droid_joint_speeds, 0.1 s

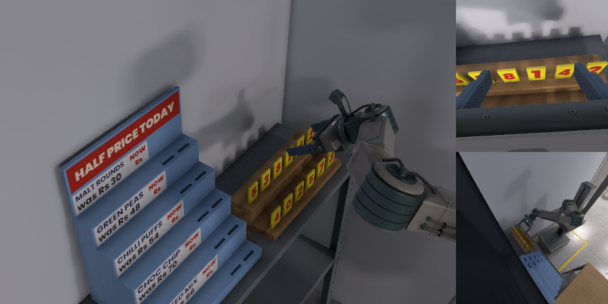R joints -54 67 -82 122 -49 -65 -95, 656 -1 176, 80 11 -59, 13 -99 0, 110. Torso joints 533. Camera 2 970 1121, 52 -55 -65, -72 -69 0

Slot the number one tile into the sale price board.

[0.04, 0.04, 0.04, -0.03, 0.04, 0.00, -0.02, 0.00, -0.001]
